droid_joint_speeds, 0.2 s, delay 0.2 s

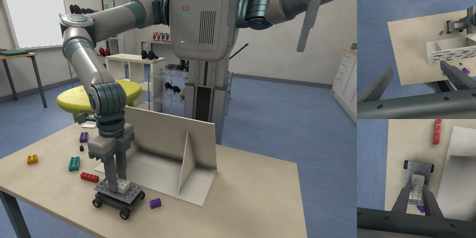R joints 79 11 -107 69 87 -68 -30, 676 -35 820, 0 0 -100, -100 1 0, 31. L joints 114 50 -95 108 109 -99 58, 551 286 1215, 0 0 -100, 0 -100 0, 128. Torso joints 781. Base. Camera 1050 301 1249, -84 -34 -42, -39 92 3

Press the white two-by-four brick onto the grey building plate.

[-0.04, -0.02, 0.00, -0.07, -0.01, 0.02, -0.04, 0.89, -0.01, -0.01, 0.00, -0.02, 0.00, 0.00, -0.01, 0.00, -0.001, 0.000, 0.000, 0.00]
